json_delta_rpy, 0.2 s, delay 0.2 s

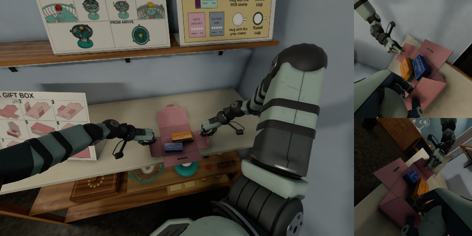R 366 -381 813, 6 11 -99, 49 86 12, 0, tips 14 30 90, 17 44 90, 5 38 52, -9 36 47. L 471 -136 822, 8 -18 -98, 31 94 -15, 0, tips 14 -30 89, 16 -45 91, 6 -37 54, -8 -36 48. Base. Head -34 46. Camera 121 -48 1344, 58 -39 -72, -56 -83 0

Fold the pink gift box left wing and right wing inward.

{"right": {"position": {"x": 3.2, "y": 2.0, "z": -1.0}, "rotation": {"roll": 3.8, "pitch": -2.4, "yaw": -1.7}, "grip": 0.30, "thumb": {"thumb_x": -0.7, "thumb_y": -9.4, "thumb_z": -1.6}, "index": {"index_x": -2.0, "index_y": 8.1, "index_z": 0.0}, "middle": {"middle_x": 0.0, "middle_y": 0.3, "middle_z": 3.3}, "ring": {"ring_x": 0.0, "ring_y": -0.7, "ring_z": 3.0}}, "left": {"position": {"x": -0.5, "y": -3.2, "z": -2.7}, "rotation": {"roll": -4.2, "pitch": 1.1, "yaw": 0.1}, "grip": 0.31, "thumb": {"thumb_x": -0.6, "thumb_y": 10.5, "thumb_z": -0.7}, "index": {"index_x": -0.8, "index_y": -7.3, "index_z": -0.1}, "middle": {"middle_x": 0.0, "middle_y": 1.0, "middle_z": 2.1}, "ring": {"ring_x": 0.0, "ring_y": 0.6, "ring_z": 1.8}}}
